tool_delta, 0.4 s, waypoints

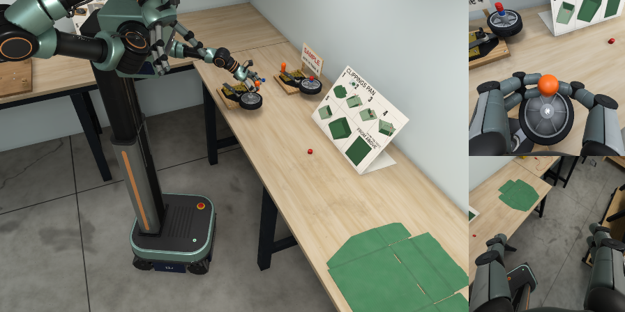R -125 462 784, 48 73 -49, -54 -19 -82, 126, tips 0 -75 146, 12 74 147, -12 74 147. L 117 1034 1488, 77 63 -10, -12 0 -99, 17, tips 0 19 129, 12 -14 130, -12 -15 130. Base. Camera 2032, 0 71 70, 100 0 0

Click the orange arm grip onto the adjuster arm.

R500499500500500500500 L500501500501500501486t500494497i500506497m500507496 B478568484
